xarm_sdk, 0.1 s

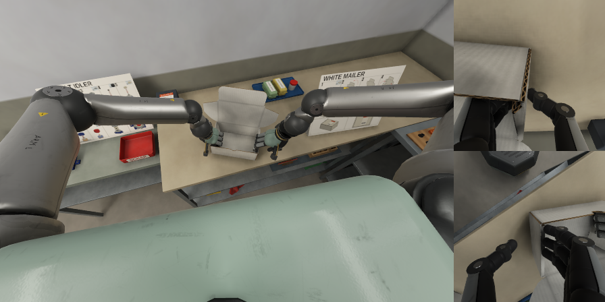R 419 -244 88, 19 19 -96, 35 91 24, 42, tips 0 -30 145, 23 32 147, 0 29 146, -23 28 147. L 540 -17 38, 35 -15 -93, 36 93 -2, 13, tips 0 4 142, 23 -28 146, 0 -27 147, -23 -25 147. Base. Head -11 62. Camera 115 -13 696, 46 -9 -88, -18 -98 0
right.set_servo_cartesian([419.2, -244.4, 87.5, 165.7, 6.3, 157.5])
right.set_gripper_position(280)
right.move_thumb(0.0, -30.0, 144.7)
right.move_index(23.0, 32.1, 146.8)
right.move_middle(0.0, 29.3, 146.1)
right.move_ring(-23.0, 28.2, 146.7)
left.set_servo_cartesian([539.5, -17.4, 37.8, -178.7, 22.2, 159.4])
left.set_gripper_position(85)
left.move_thumb(0.0, 3.5, 141.9)
left.move_index(23.0, -28.5, 146.2)
left.move_middle(0.0, -26.8, 146.6)
left.move_ring(-23.0, -25.2, 146.6)
base.move(0.0, 0.0, 0.0)
head.move(-10.6, 61.9)

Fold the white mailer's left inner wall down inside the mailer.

right.set_servo_cartesian([417.2, -247.5, 73.5, 168.2, 6.0, 157.7])
right.set_gripper_position(329)
right.move_thumb(0.0, -29.3, 144.7)
right.move_index(23.0, 25.1, 145.9)
right.move_middle(0.0, 35.5, 149.9)
right.move_ring(-23.0, 28.5, 147.1)
left.set_servo_cartesian([542.2, -14.6, 38.0, -178.6, 22.2, 159.9])
left.set_gripper_position(0)
left.move_thumb(0.0, -9.3, 135.6)
left.move_index(23.0, -20.0, 144.2)
left.move_middle(0.0, -14.8, 143.4)
left.move_ring(-23.0, -8.6, 141.6)
base.move(0.1, 0.0, 0.0)
